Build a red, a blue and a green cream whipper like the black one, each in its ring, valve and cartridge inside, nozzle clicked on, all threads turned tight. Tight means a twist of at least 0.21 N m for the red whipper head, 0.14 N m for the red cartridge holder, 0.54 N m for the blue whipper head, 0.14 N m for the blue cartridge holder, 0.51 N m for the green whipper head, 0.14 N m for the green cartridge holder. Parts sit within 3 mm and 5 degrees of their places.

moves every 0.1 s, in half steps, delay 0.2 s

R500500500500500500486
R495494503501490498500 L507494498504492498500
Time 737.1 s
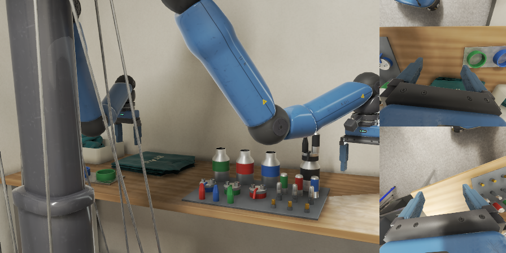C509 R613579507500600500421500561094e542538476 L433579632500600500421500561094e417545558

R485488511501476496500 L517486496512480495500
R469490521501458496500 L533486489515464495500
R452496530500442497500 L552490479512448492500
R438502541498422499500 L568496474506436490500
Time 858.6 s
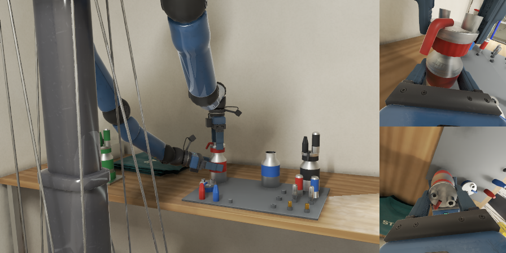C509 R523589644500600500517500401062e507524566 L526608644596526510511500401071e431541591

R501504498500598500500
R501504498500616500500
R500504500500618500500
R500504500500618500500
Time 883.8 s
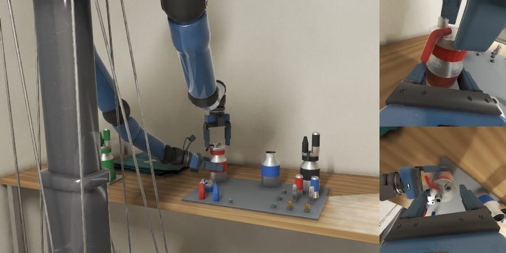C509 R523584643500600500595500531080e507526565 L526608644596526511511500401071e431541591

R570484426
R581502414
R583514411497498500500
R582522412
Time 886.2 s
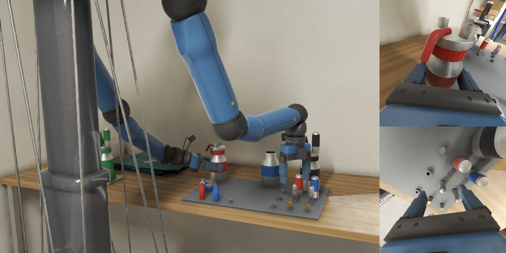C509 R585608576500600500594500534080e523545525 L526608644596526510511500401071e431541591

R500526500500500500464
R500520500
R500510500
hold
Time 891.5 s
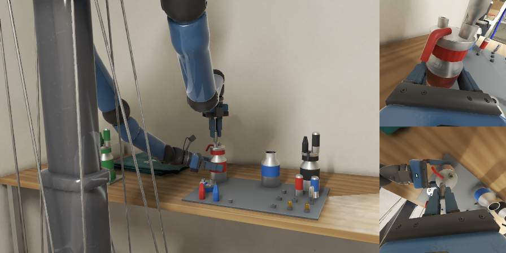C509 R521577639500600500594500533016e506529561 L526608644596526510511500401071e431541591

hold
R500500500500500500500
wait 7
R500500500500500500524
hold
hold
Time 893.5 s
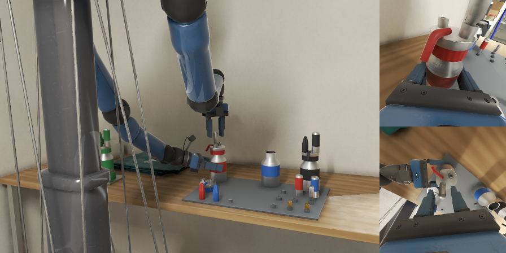C509 R521574639500600500594500535040e506529562 L526608644596526510511500401071e431541591

R542470473501418498500
R558490463500400497500
R564506460498394499500
R565514459498394499500
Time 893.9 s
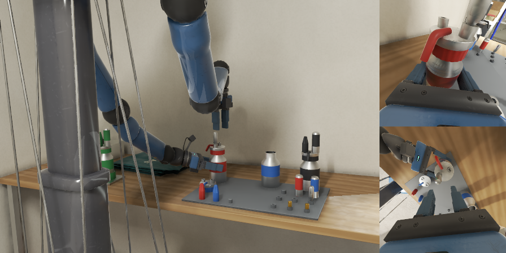C509 R530567634501600501560499580040e510531559 L526608644596526510511500401071e431541591

R564518460498392499500
R563522462498392499500
R561522463498392499500
R561524460498392499500
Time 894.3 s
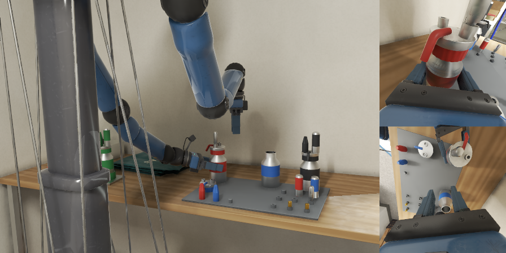C509 R544571625500600501484499599040e515534553 L526608644596526510511500401071e431541591

R561526460498392499500
R560528462498394499500
R560530462500394500500
R558530463500392500500
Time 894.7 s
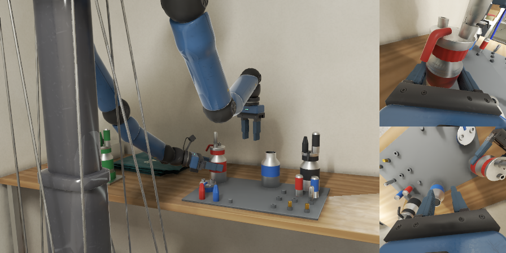C509 R559578615500600500412500547040e520536548 L526608644596526510511500401071e431541591

R558530463498392499500
R558530463498392499500
R558532463500392500500
R558532463500392500500
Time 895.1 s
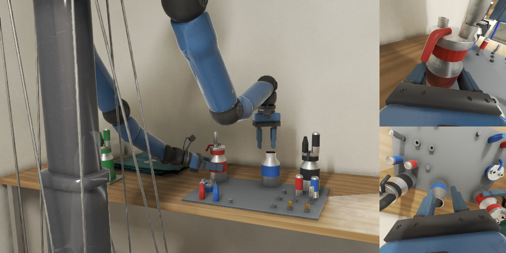C509 R570584608500600500402500478040e524537543 L526608644596526510511500401071e431541591

R557534465501392498500
R557534465501392498500
R554536465500394500500
R553538467500396500500
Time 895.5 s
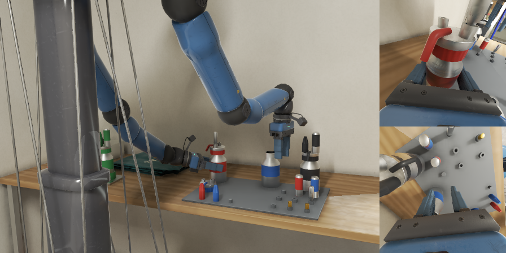C509 R584593599499600500458500409040e530536540 L526608644596526510511500401071e431541591

R546538471501406498500
R534534479501422498500
R518518489501456498500
hold
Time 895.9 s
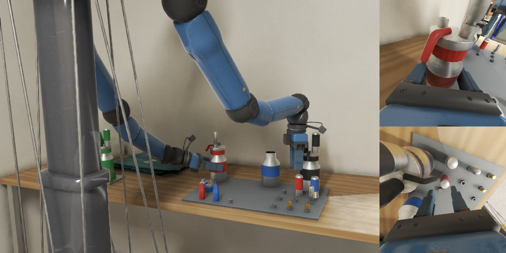C509 R593600594499600500517500401040e535534539 L526608644596526510511500401071e431541591

R498500499498498499500
hold
R499500502500500500500
R500502500
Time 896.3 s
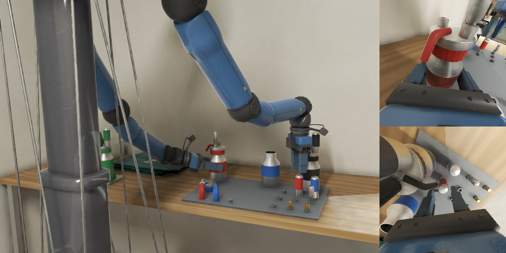C509 R593601593500600500523500403040e535534539 L526608644596526510511500401071e431541591

R500514497
R500530497501502498500
R500542497
R498546499
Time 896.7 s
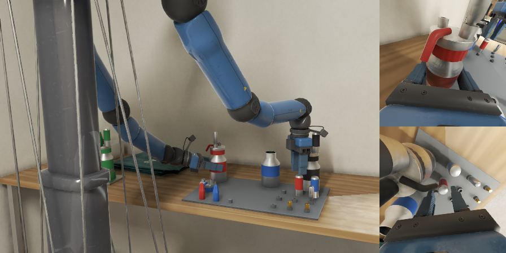C509 R593605593500600500523500403040e535534539 L526608644596526510511500401071e431541591

R500540500
R500532500
R500524500
R500518500
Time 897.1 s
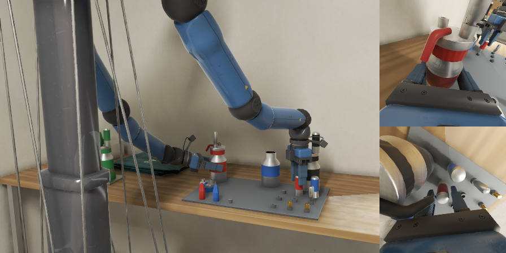C509 R593614593500600500522500403040e537532540 L526608644596526510511500401071e431541591

R500508500
hold
hold
R500500500500500500476
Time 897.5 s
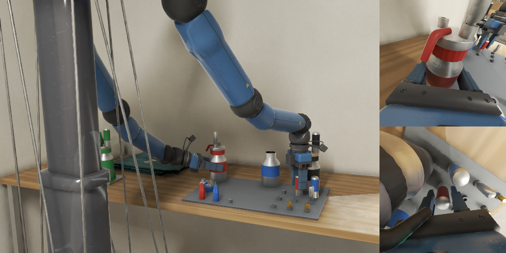C509 R593616593500600500522500403040e538531541 L526608644596526510511500401071e431541591

hold
hold
hold
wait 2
R500496500
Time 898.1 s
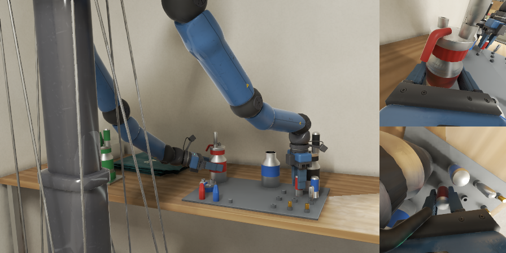C509 R593616593500600500522500403027e538531541 L526608644596526510511500401071e431541591

R500484500
R497472497
R486458495
R470448495
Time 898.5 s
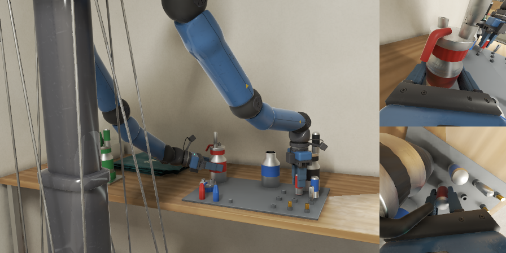C509 R593613593500600501522500403027e537533540 L526608644596526510511500401071e431541591

R443438501
R418432508
R408432526
R412432543499496502500
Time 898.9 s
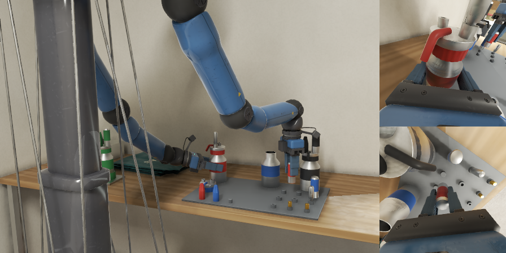C509 R581600594501600501522501403027e526540535 L526608644596526510511500401071e431541591

R417432558499486502500
R421434566500474503500
R423436570502462501500
R421438572504454498500
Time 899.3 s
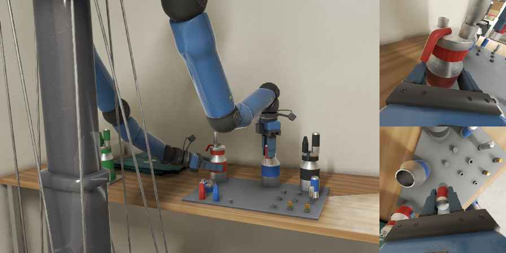C509 R563585605500600501532500405027e520541539 L526608644596526510511500401071e431541591

R421440572505450497500
R418440572508450497500
R417442571508452497500
R415448567505452497500
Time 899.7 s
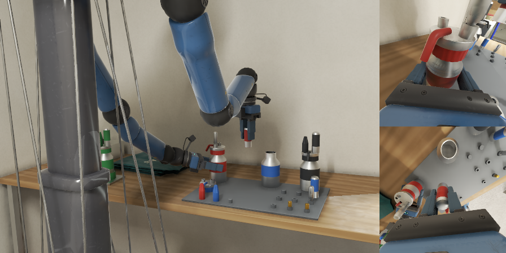C509 R544570624502600506568503426027e515537549 L526608644596526510511500401071e431541591

R420456561505456497500
R428464552504462498500
R440478538497470500500
R454490526490478502500
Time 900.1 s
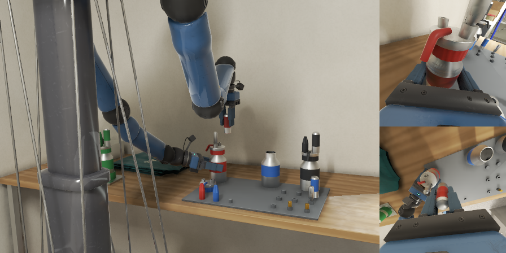C509 R527561636502600509587502451027e509532557 L526608644596526510511500401071e431541591

R471504515487484502500
R483510507487490502500
R492508501493494502500
R497502500499498502500
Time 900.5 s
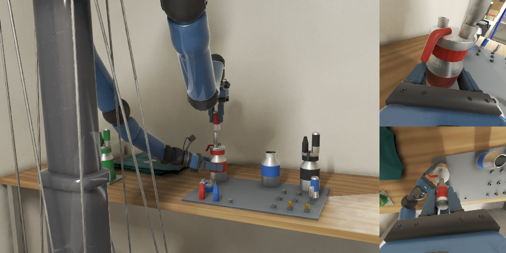C509 R521562639500600501592500460027e507527564 L526608644596526510511500401071e431541591

hold
R501498498
hold
R500502500
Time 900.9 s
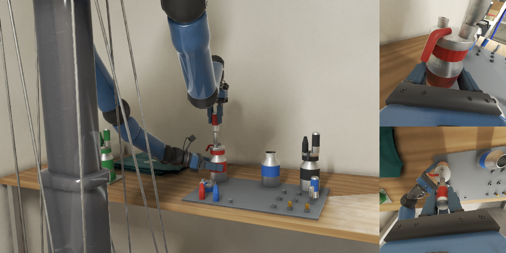C509 R521562639500600500592500461027e507526564 L526608644596526510511500401071e431541591

R499508502
R498520499
R498532499
R500536500
R500534500
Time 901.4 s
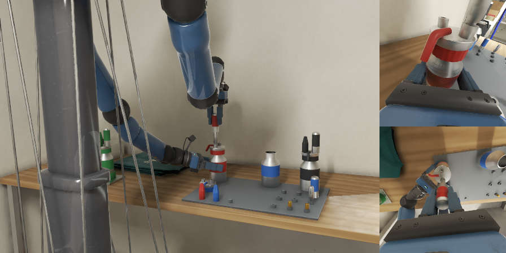C509 R521566639500600500592500461027e506527563 L526608644596526510511500401071e431541591

R500534500
R500532500
R500528497
R500522497
